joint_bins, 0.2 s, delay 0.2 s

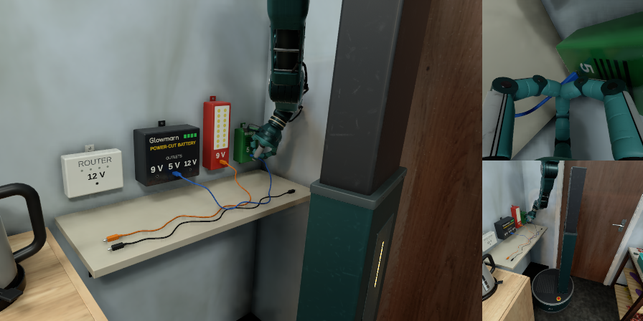R joints 66 30 53 27 -101 -3, 375 -384 89, 55 -16 -82, 22 -92 33, 0, tips 0 -10 138, 4 2 136, -9 5 138. Torso joints 837. Base. Camera -287 631 433, 56 -78 -29, -80 -59 5

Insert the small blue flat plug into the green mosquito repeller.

127 127 129 128 129 129 25 128 128 128 128 128 128 128 128 128 128 128 128 128
